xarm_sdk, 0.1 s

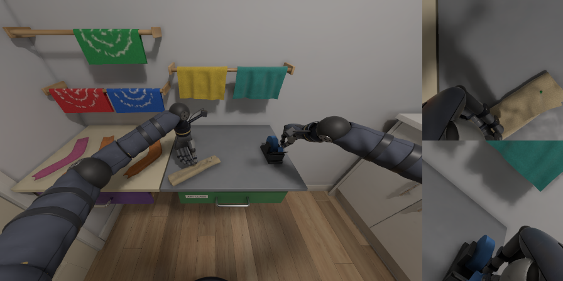R 594 -312 926, 19 1 -98, 98 5 19, 0, tips 14 41 125, 18 51 126, 6 45 63, -10 43 56, -22 41 51. L 557 71 865, -53 -38 -76, -63 -43 65, 0, tips 14 -43 123, 21 -52 126, 4 -51 124, -12 -51 122, -28 -53 109. Base. Head 0 39. Camera 136 0 1318, 78 0 -63, 0 -100 0
right.set_servo_cartesian([593.7, -311.7, 926.4, 169.2, -0.2, 92.9])
right.set_gripper_position(0)
right.move_thumb(14.5, 40.5, 125.0)
right.move_index(18.5, 51.5, 125.8)
right.move_middle(6.3, 44.9, 62.7)
right.move_ring(-10.0, 43.0, 55.7)
right.move_little(-21.7, 41.4, 51.0)
left.set_servo_cartesian([556.9, 70.6, 864.5, 139.3, -0.5, -55.2])
left.set_gripper_position(0)
left.move_thumb(14.5, -42.7, 123.1)
left.move_index(21.4, -52.1, 125.6)
left.move_middle(4.0, -51.4, 124.4)
left.move_ring(-12.4, -50.9, 121.7)
left.move_little(-28.0, -53.1, 109.1)
base.move(0.0, 0.0, 0.0)
head.move(0.0, 39.0)

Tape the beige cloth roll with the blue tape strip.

right.set_servo_cartesian([600.7, -311.0, 925.5, 175.5, 0.0, 93.0])
right.move_thumb(16.8, 59.8, 117.4)
right.move_index(19.8, 32.5, 117.2)
right.move_ring(-10.2, 43.3, 55.5)
right.move_little(-21.4, 41.4, 51.1)
left.set_servo_cartesian([557.0, 70.6, 864.6, 139.2, -0.5, -55.2])
left.set_gripper_position(2)
left.move_thumb(14.4, -44.8, 122.3)
left.move_index(21.5, -49.4, 124.6)
left.move_middle(4.1, -50.4, 125.1)
left.move_ring(-12.4, -51.0, 121.7)
left.move_little(-28.0, -53.0, 109.1)
base.move(-0.2, 0.0, 0.0)
